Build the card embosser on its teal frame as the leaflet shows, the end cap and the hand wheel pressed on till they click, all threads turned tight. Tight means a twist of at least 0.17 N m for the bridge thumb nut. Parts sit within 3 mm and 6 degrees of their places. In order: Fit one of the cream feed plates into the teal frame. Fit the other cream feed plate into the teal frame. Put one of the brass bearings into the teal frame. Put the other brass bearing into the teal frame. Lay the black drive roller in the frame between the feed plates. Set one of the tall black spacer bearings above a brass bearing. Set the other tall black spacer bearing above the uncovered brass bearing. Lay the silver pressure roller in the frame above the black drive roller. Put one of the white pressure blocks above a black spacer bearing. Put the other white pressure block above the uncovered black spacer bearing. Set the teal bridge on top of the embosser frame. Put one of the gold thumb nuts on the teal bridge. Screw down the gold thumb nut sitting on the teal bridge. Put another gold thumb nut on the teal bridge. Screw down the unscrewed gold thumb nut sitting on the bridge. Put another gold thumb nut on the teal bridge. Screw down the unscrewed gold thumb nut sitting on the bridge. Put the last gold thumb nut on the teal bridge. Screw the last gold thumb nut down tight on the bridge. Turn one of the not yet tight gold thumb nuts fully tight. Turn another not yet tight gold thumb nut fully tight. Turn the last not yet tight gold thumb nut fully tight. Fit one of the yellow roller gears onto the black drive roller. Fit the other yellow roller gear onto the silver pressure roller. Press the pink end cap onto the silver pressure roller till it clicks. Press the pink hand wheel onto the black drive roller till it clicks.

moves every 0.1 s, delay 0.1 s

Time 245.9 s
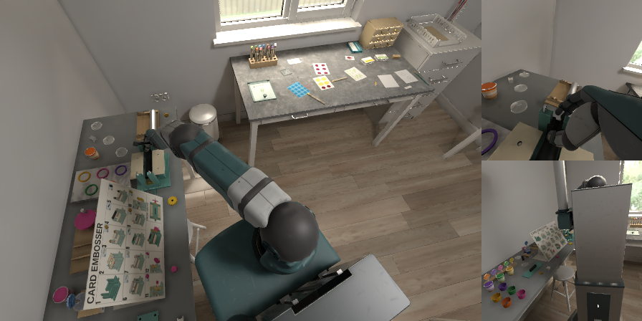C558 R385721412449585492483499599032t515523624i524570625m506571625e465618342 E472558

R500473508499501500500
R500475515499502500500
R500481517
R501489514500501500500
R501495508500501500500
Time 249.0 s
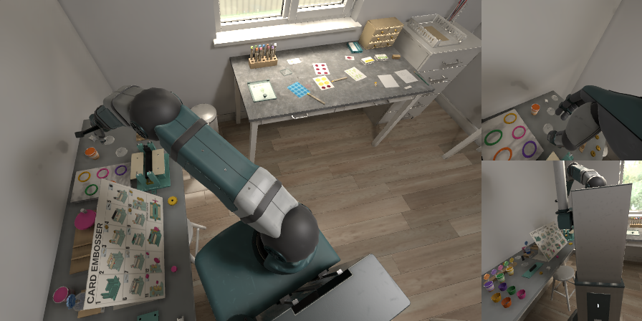C558 R363670384468594489445491583032t515523624i524570625m506571625e460577326 E472558

R484499464504488496500
R485500464505488496500
R486499464505488497500
R486499463504488497500
R487499463504488497500
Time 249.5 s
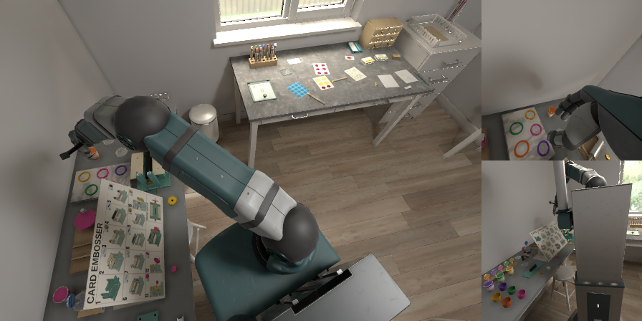C558 R356670365477597491428489568032t515523624i524570625m506571625e457575318 E472558

R488500463505488497500
R489500463505488497500
R490499462505488497500
R491499461505488497500
R491500461505488497500
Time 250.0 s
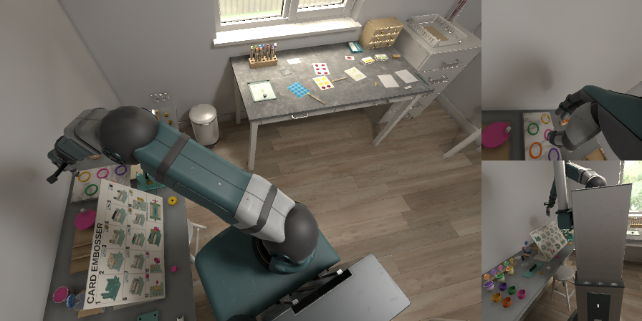C558 R350670346484599496414488549032t515523624i524570625m506571625e454573310 E472558

R492500461505488497500
R493500461505488497500
R495499461505488497500
R495499461505488498500
R496499461505488498500
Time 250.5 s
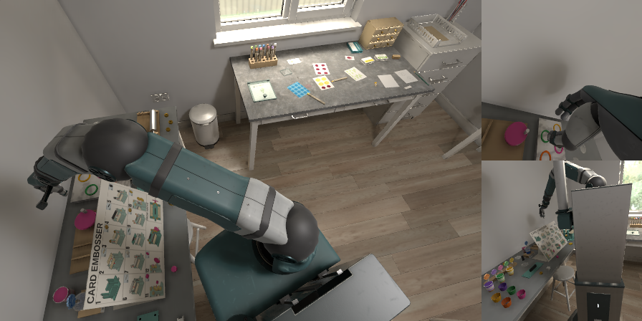C558 R347670324489599503404489525032t515523624i524570625m506571625e451571300 E472558

R497500460505487498500
R498500460506487498500
R499500461506487498500
R500499461505487498500
R500500460505488498500
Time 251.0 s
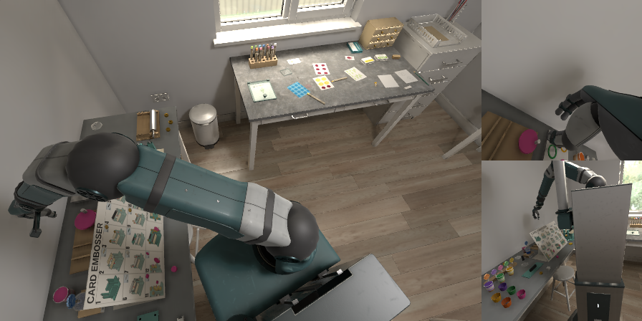C558 R346670306491599511400491503032t515523624i524570625m506571625e451570293 E472558

R501500460505487499500
R503500461506487499500
R504499461506487499500
R505500460505487499500
R505500461505487499500
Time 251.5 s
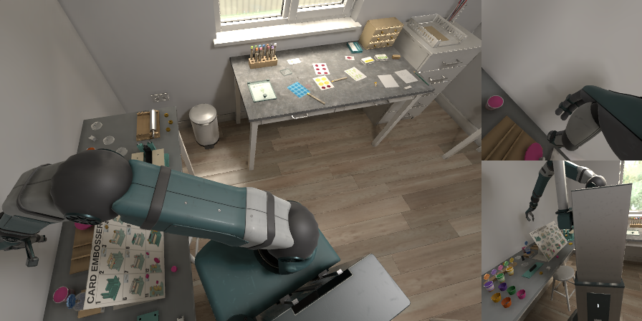C558 R347670286490598519402494479032t515523624i524570625m506571625e451568284 E472558

R506500461506487499500
R507500461506487499500
R509500461506487499500
R510500462506487500500
R510499462506487500500
